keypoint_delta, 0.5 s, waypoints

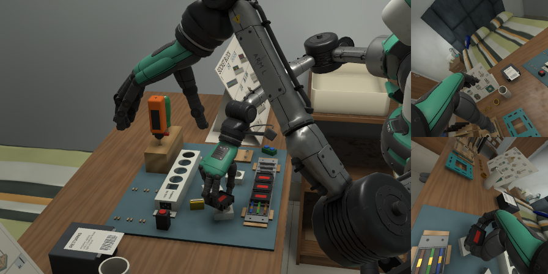R 19 698 1033, 0 100 1, -63 1 -78, 44, tips 15 17 124, 24 76 125, 7 76 125, -10 43 55, -22 42 51. L -73 313 678, 0 100 1, 98 0 -20, 96, tips 15 12 123, 21 -106 124, 4 -106 125, -13 -107 122, -28 -104 102. Base. Camera 775, -1 45 89, 100 3 0

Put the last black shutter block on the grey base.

R556492513509499460493499536t502529493i498485497m499486496r500500500l500500500 L500500500 B500500500
